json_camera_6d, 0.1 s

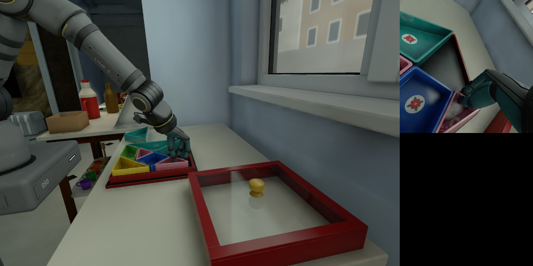R -66 82 607, -3 98 18, 75 -9 66, 0, tips 13 31 104, 19 42 105, 4 45 105. Base. Camera 1089, -5 -95 -29
{"arm": {"position": [-0.066, 0.082, 0.607], "rotation": [-0.665, -0.154, 0.731, 0.746, -0.095, 0.659], "gripper": 0.000, "thumb": [0.013, 0.031, 0.104], "index": [0.019, 0.042, 0.105], "middle": [0.004, 0.045, 0.105]}, "base": [0.000, 0.000, 0.000]}

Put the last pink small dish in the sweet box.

{"arm": {"position": [-0.067, 0.083, 0.605], "rotation": [-0.664, -0.154, 0.731, 0.747, -0.094, 0.659], "gripper": 0.000, "thumb": [0.017, 0.050, 0.097], "index": [0.017, 0.035, 0.102], "middle": [0.004, 0.041, 0.103]}, "base": [0.000, 0.000, 0.000]}
